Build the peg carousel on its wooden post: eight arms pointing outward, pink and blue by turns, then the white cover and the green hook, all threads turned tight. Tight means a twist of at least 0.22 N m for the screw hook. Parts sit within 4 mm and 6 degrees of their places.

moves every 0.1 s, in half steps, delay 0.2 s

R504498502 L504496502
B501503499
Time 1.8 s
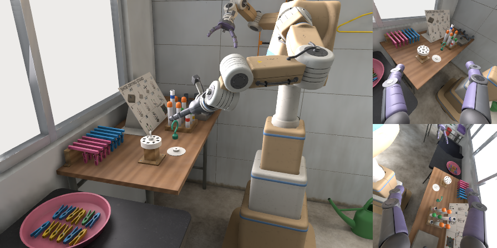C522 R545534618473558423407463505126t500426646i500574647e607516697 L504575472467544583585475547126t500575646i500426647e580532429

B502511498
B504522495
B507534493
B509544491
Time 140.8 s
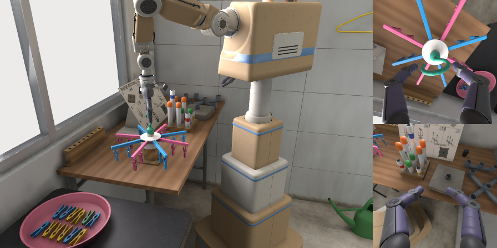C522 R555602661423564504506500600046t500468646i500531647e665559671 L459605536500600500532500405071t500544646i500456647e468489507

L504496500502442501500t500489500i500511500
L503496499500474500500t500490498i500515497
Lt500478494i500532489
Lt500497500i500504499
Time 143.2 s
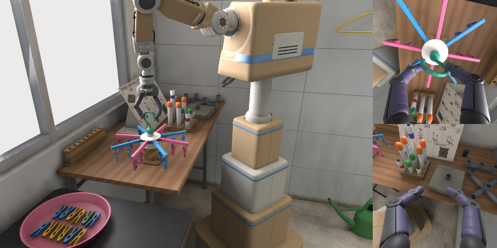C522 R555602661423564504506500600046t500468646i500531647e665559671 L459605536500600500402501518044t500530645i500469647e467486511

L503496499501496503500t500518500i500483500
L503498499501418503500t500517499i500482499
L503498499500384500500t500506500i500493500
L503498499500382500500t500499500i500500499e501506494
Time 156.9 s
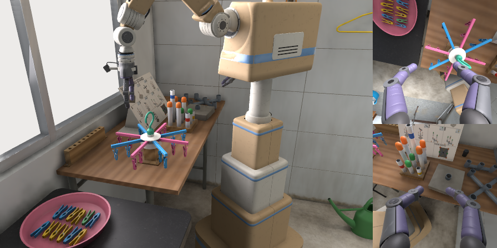C522 R555602661423564504506500600046t500468646i500531647e665559671 L446578506500600500499500600076t500546646i500454647e483463510

hold
hold
hold
hold
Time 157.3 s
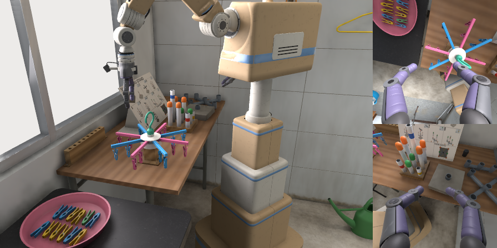C522 R555602661423564504506500600046t500468646i500531647e665559671 L446578506500600500499500600076t500546646i500454647e483463510

done
